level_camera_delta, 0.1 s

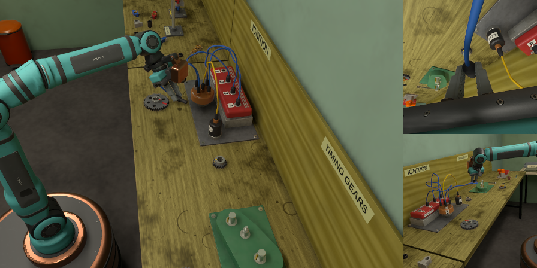R -68 814 1017, 47 85 -25, 47 0 88, 19. Camera 1884, 2 71 71, 100 -3 0

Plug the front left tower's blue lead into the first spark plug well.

R496478521501476502481
